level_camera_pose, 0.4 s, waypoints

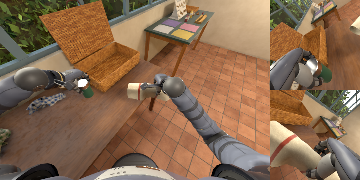R 122 452 368, 1 98 18, 0 -18 98, 53, tips 16 8 124, 21 75 126, 4 75 126, -13 72 121, -28 69 109. L -258 401 338, 4 99 14, -25 14 -96, 48, tips 16 -14 125, 21 -76 126, 4 -76 125, -13 -70 122, -27 -72 109. Base. Head 0 52. Camera 664, 0 79 62, 100 0 0
R531613342501598518500482598053t500500500i500500500m500500500r500500500l500500500 L435600334504599514475514404048t500500500i500500500m500500500r500500500l500500500 B500500500 E500500

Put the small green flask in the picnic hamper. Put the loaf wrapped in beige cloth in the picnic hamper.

R531613342501598518500482598038t500521498i500486497m500492498r500498500 L435600334504599514475514404033t500481497i500511498m501507498 B500500472
